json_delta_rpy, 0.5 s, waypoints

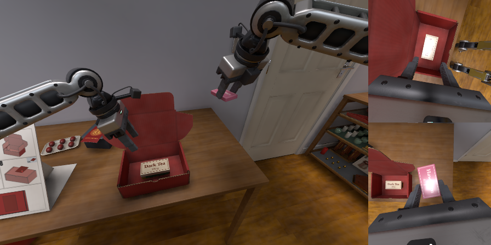R 489 -251 328, 47 0 -88, 19 -98 10, 44. L 490 54 194, 3 -32 -95, -100 1 -4, 55. Base. Head -14 34. Camera 126 -22 492, 80 -20 -56, -25 -97 0

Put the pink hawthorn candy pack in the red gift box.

{"right": {"position": {"x": 0.7, "y": 121.5, "z": -74.4}, "rotation": {"roll": 2.7, "pitch": 7.5, "yaw": 35.7}, "grip": 0.28}, "left": {"position": {"x": 47.3, "y": 84.2, "z": 74.9}, "rotation": {"roll": 3.7, "pitch": 1.0, "yaw": 0.0}}, "base": {"forward": -0.1, "left": 0.0, "turn_left": 0.0}, "head": {"pan": 0.1, "tilt": 0.0}}
